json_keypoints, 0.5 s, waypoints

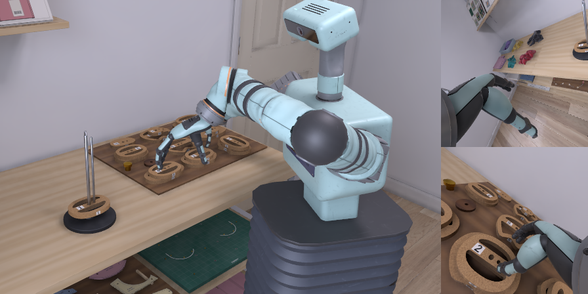R 194 -656 832, 22 14 -96, 55 -84 0, 57, tips 13 5 105, 18 74 105, 4 74 105. L 431 118 1155, 0 0 -100, -100 0 0, 81, tips 13 10 103, 18 -89 104, 3 -90 105. Base. Camera 645 1101 1668, -26 -87 -42, -96 26 6
{"right": {"points": [168.1, -673.4, 947.7, 173.4, -623.9, 831.9, 215.5, -688.5, 831.9], "thumb": [12.8, 4.6, 104.5], "index": [17.9, 74.4, 105.3], "middle": [3.7, 74.3, 105.4]}, "left": {"points": [431.3, 117.9, 1275.3, 381.1, 118.0, 1155.2, 481.7, 118.0, 1155.3], "thumb": [12.8, 10.3, 103.3], "index": [17.8, -89.1, 104.2], "middle": [3.4, -89.6, 105.2]}, "base": [0.0, 0.0, 0.000]}

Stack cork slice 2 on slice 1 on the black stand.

{"right": {"points": [166.7, -671.5, 914.4, 173.3, -623.9, 798.6, 212.9, -684.4, 798.6], "thumb": [12.8, 5.6, 104.5], "index": [17.9, 72.4, 105.3], "middle": [3.7, 72.3, 105.4]}, "left": {"points": [431.0, 118.0, 1275.5, 380.8, 118.1, 1155.4, 481.4, 118.1, 1155.5]}}
